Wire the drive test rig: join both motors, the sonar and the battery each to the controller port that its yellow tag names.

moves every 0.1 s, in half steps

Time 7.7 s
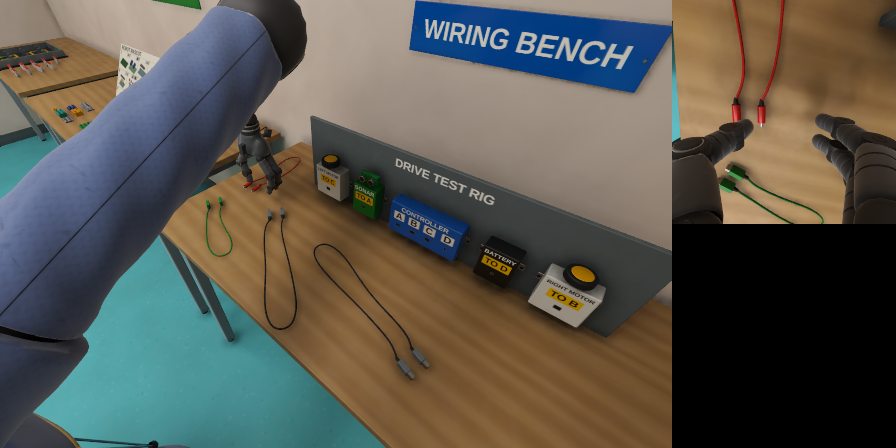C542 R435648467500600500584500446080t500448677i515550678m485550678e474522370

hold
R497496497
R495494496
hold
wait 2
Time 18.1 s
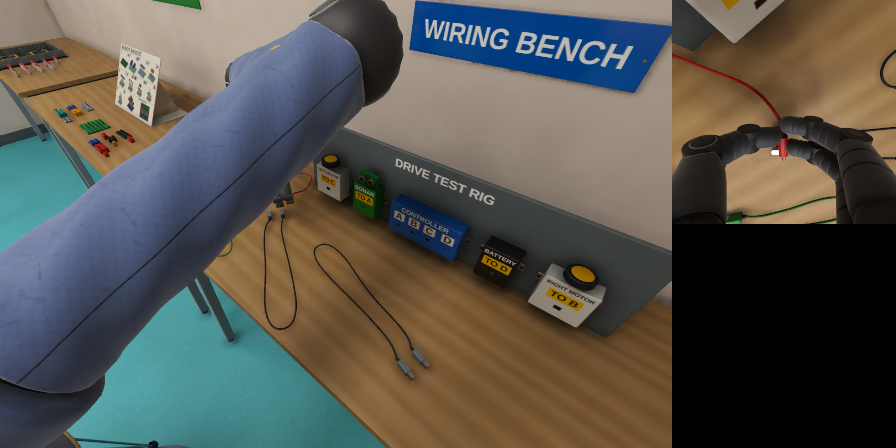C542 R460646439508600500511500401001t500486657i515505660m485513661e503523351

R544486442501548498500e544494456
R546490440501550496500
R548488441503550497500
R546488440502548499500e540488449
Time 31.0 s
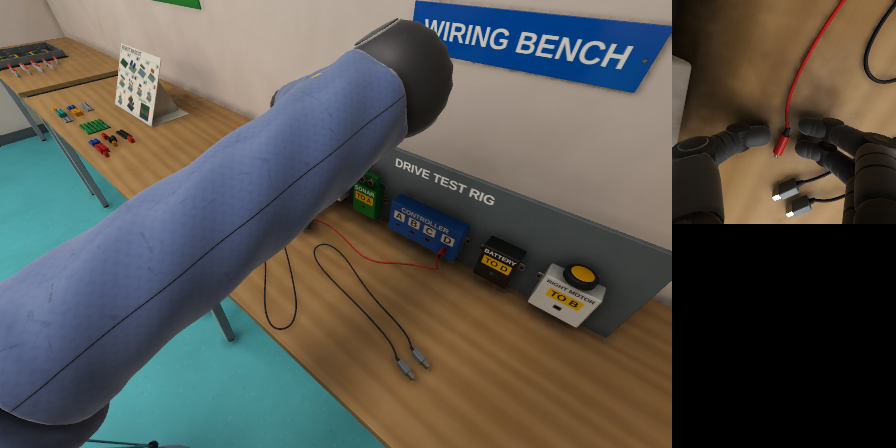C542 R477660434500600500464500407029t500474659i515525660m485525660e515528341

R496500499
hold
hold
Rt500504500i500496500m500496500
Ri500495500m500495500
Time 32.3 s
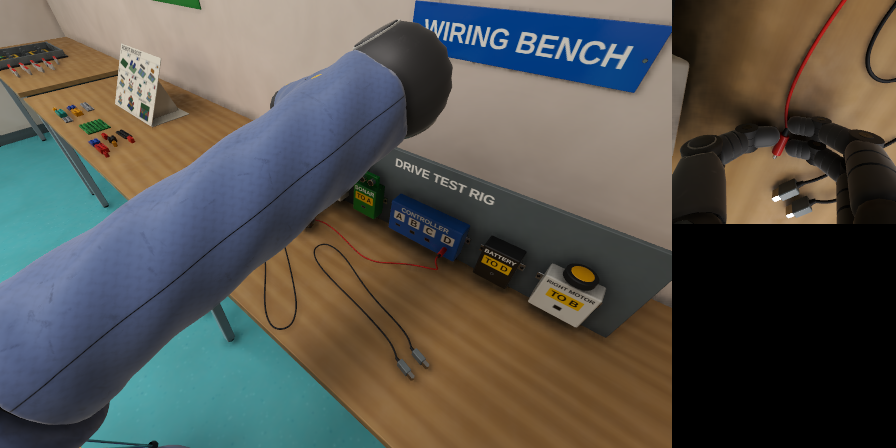C542 R477660434500600500464500407006t500483659i515513660m485512660e515529341

Rt500499500i500495500m500500501
Rt500500499i500499500m500499500
Rt500508495i500494496m500493496
Rt500516491i500489493m500487493
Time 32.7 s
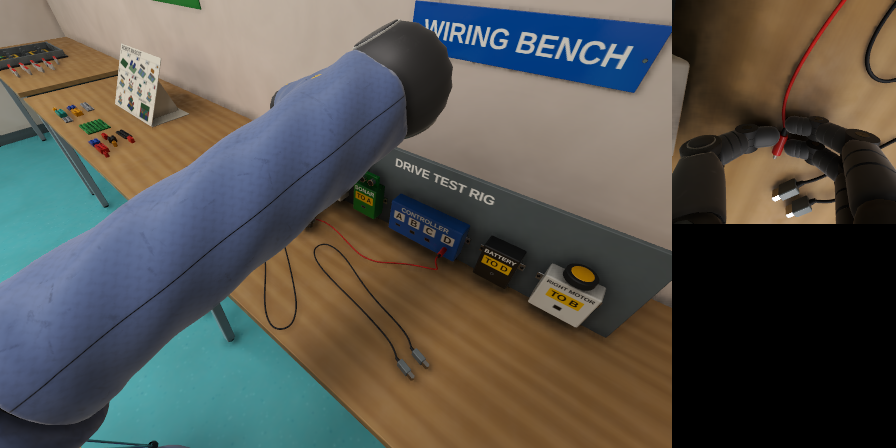C542 R477660434500600500464500407004t500484658i515510660m485510660e515529341

Rt500520487i500484490m500483490
Rt500520487
Ri500485491m500483490
Ri500485491
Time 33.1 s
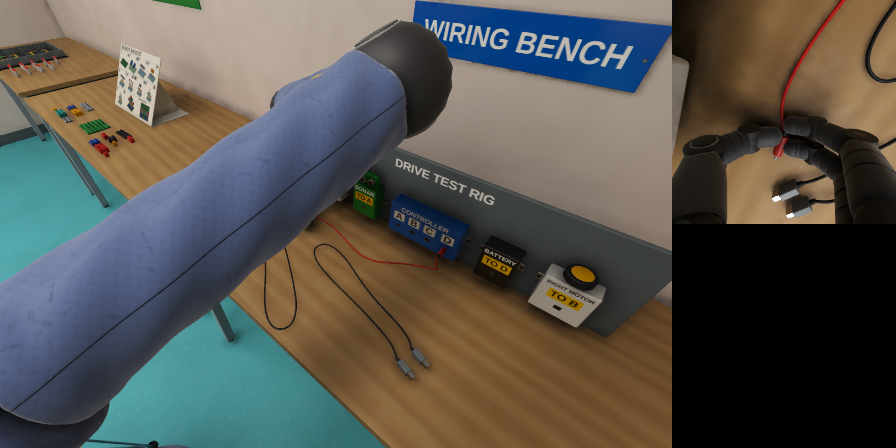C542 R477660434500600500464500407001t500486658i515508659m485510660e515529341

hold
hold
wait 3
R499494498
R499488498
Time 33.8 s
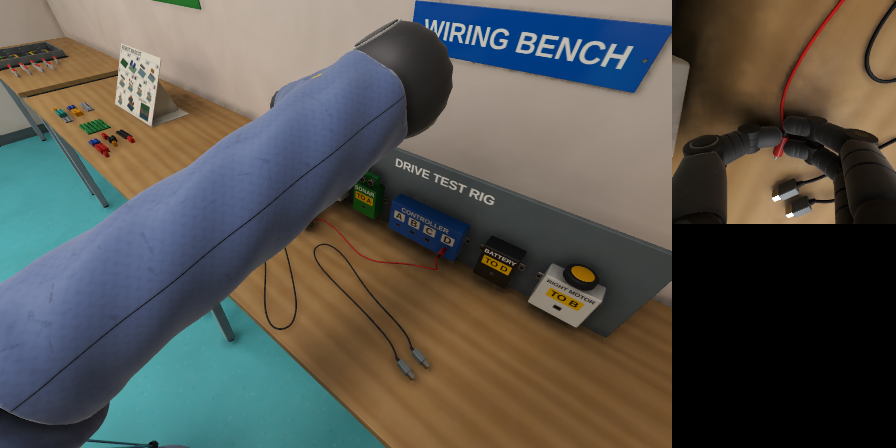C542 R477660433500600500464500407001t500486658i515508659m485510660e516529341

R499480498
R501472496500502500500
R506464485500508500500
R517458471500514500500
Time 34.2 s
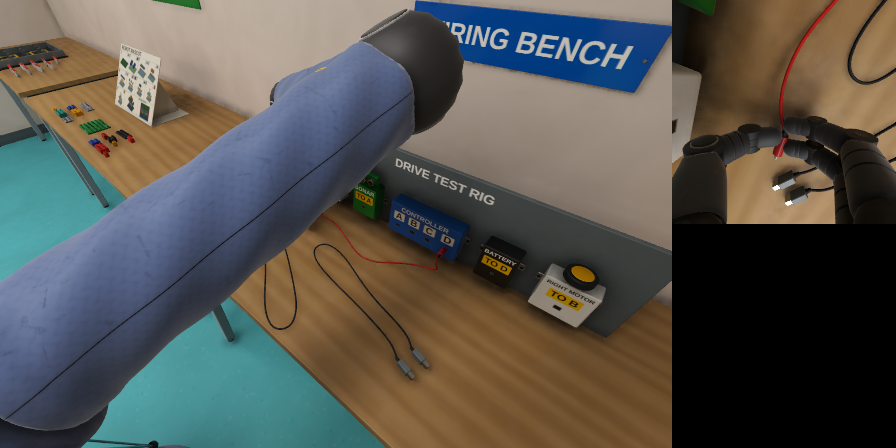C542 R478654431500600500460500408001t500486658i515508659m485510660e517526338

R528454452500524500500e533482449
R539450438500532500500e542482435
R547448432500536500500e549490425
R552450428500538500500e548492418
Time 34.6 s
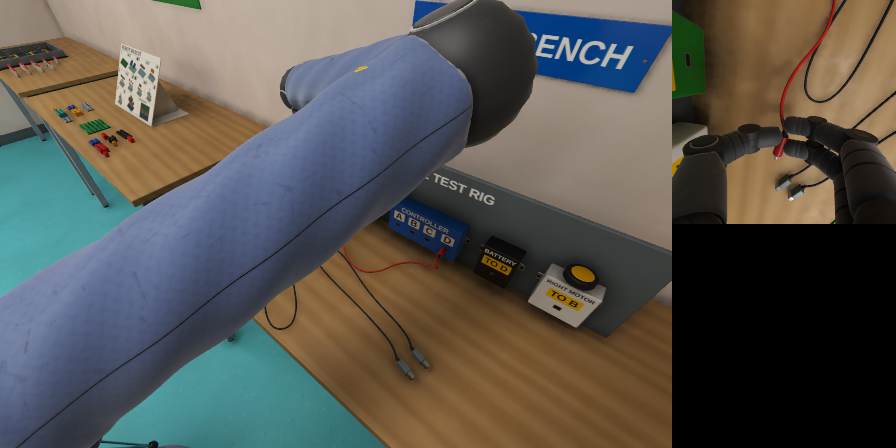C542 R488643418499600501439501421001t500486658i515508659m485510660e526522323

R555456426500540500500e547496418
R556460427498542501500e545500417
R562462430498544501500e540504418
R564468431498542499500e538510417
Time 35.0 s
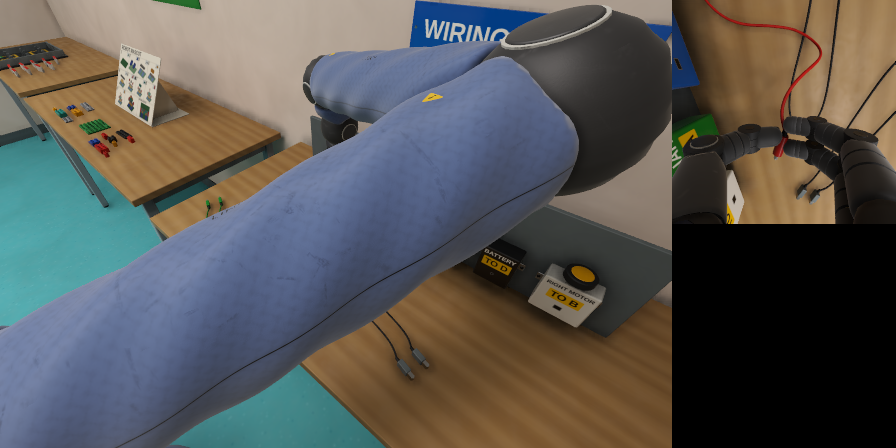C542 R500636404499600502419500441001t500486658i515508659m485510660e536521304

R568472430500544500500e537514415
R570476431500544500500e534518416
R573482434498544499500e528518423
R575488436498544499500e526524424
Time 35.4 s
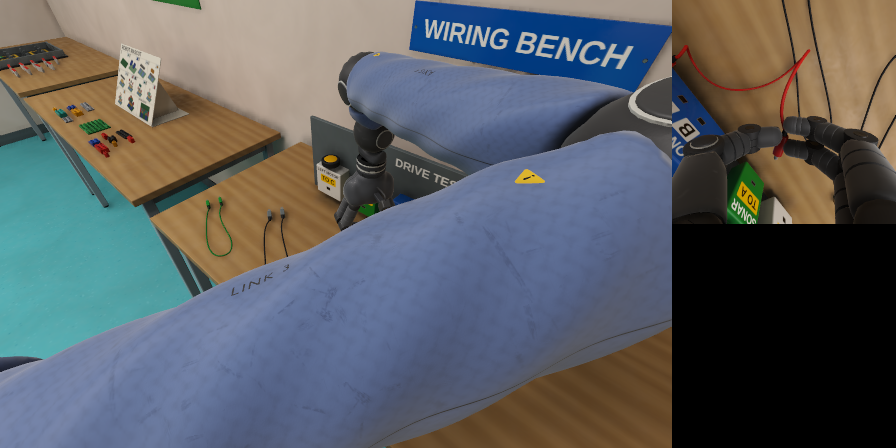C542 R516631389499600503404500471001t500486658i515508659m485510660e544524284

R578492439500546500500e523526426
R579498442501546498500
R581502444501544498500
R582508447498544499500
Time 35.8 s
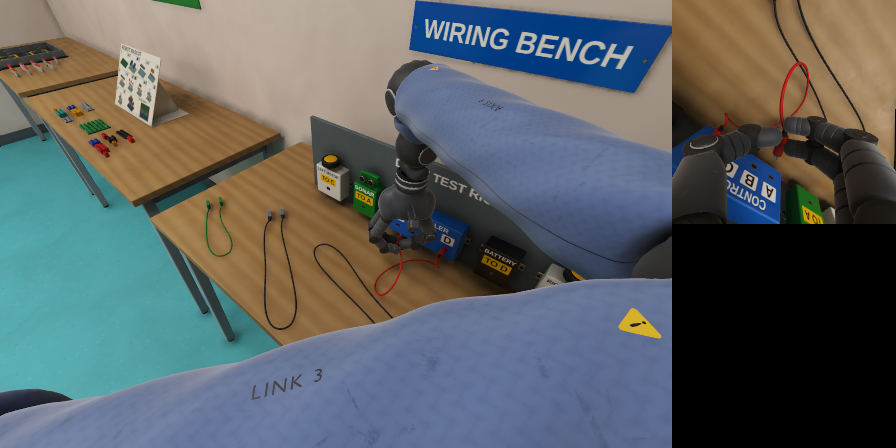C542 R537632375500600504400499510001t500486658i515508659m485510660e549531267

R585512452499542498500e512530449
R584518455501542498500e509528453
R583520457501542498500e508528457
R584526460501542498500
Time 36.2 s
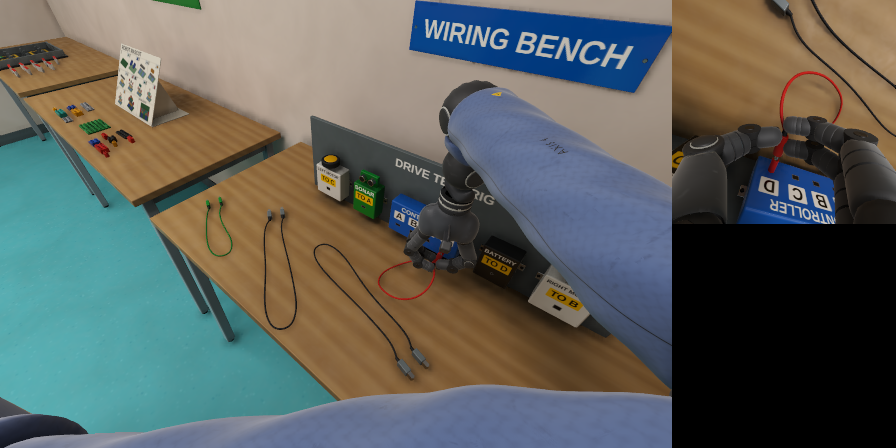C542 R556636365501600504409499541001t500486658i515508659m485510660e552537255

R583530464501540498500
R583534466499538498500
R575530470499534496500
R563526476501528496500e503516490
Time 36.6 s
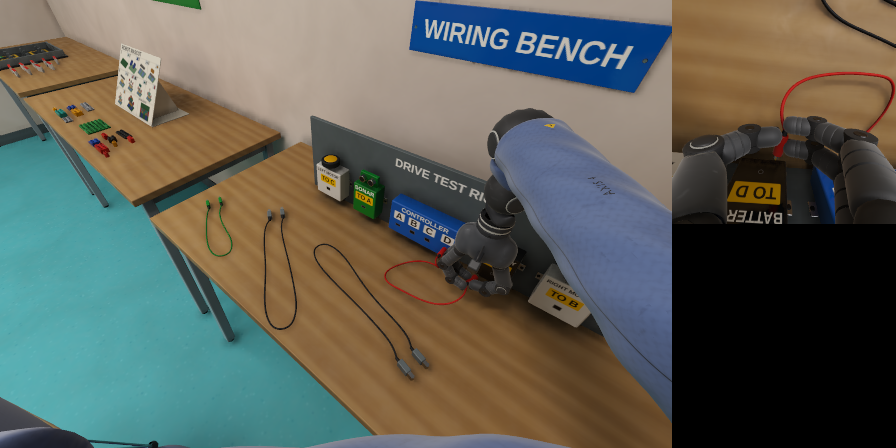C542 R574644358502600504424499565001t500486658i515508659m485510660e553544250

R544518484501520498500e502510494
R526510489501514498500e501504498
R510502495e501504504
hold
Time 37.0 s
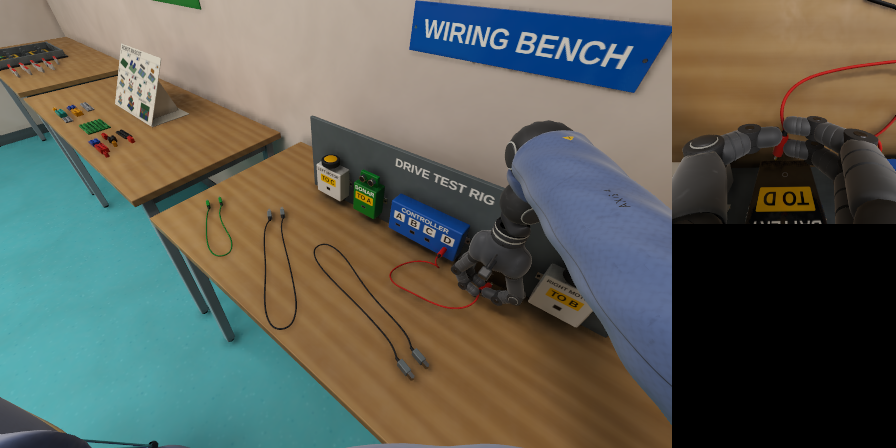C542 R580647356503600504430499571001t500486658i515508659m485510660e553545249

hold
hold
hold
R499496502500488500500
R501496504498476501500
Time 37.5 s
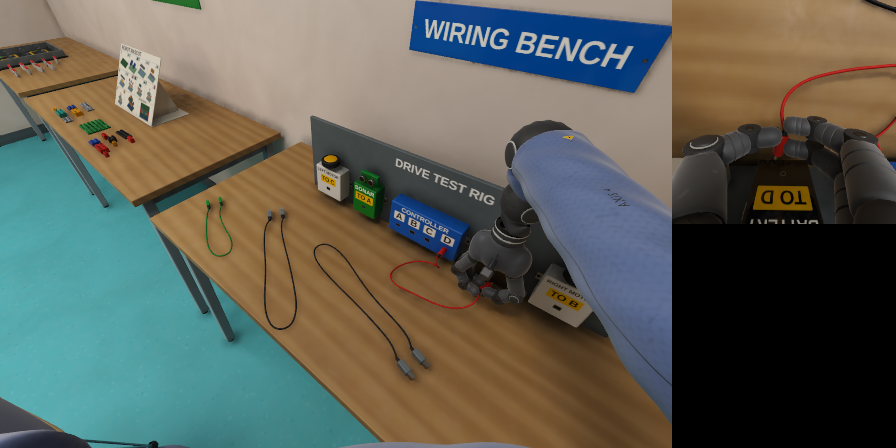C542 R580647357503600503425500566001t500486658i515508659m485510660e553545249

R502496507497474503500
R502496507497478503500
R503494505498480501500
R501494504498482501500
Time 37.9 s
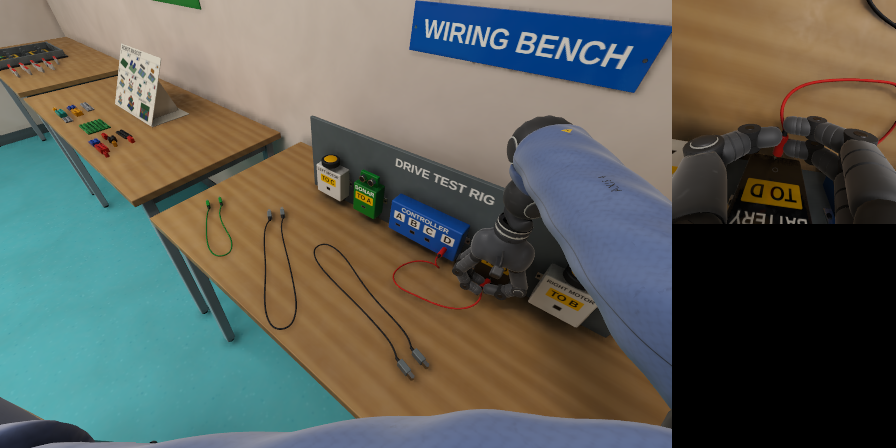C542 R581647358500600501416500554001t500486658i515508659m485510660e553543253

R501494504499488502500
R503496505499494502500
R506496508500496500500
R507496510
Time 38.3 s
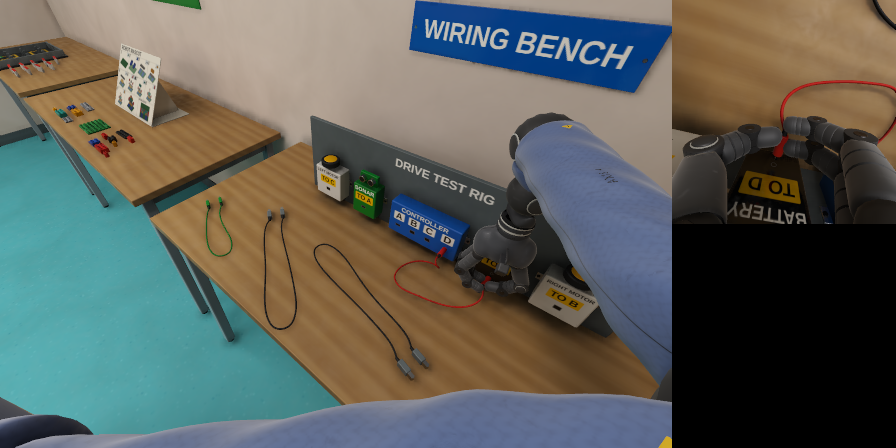C542 R582647360499600501413499548001t500486658i515508659m485510660e553542256

R509496513e497490526
R509496513
R509494513
R511494513
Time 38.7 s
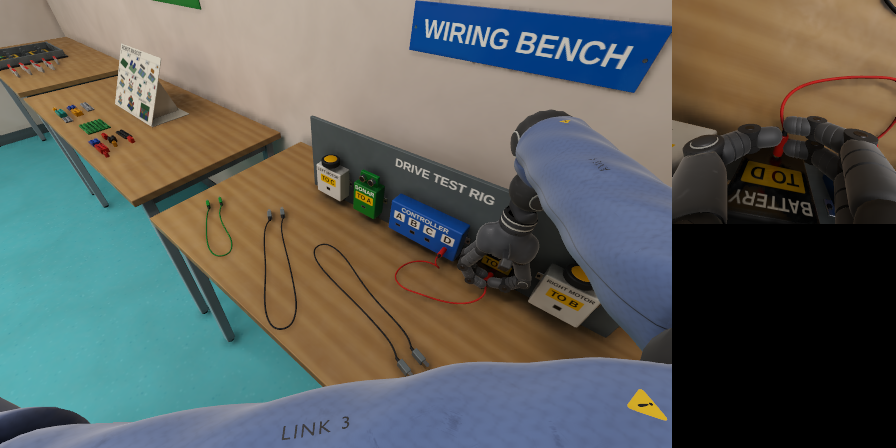C542 R585647362499600501413499548001t500486658i515508659m485510660e552540260

R512496516
R512496516
hold
hold
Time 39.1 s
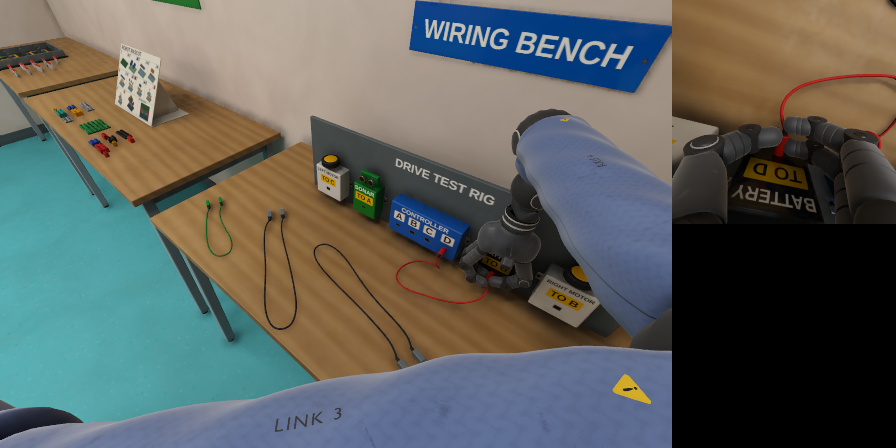C542 R586647363499600500412499548001t500486658i515509659m485510660e552540262

R505496510
R501496504
R498496501
R494496498
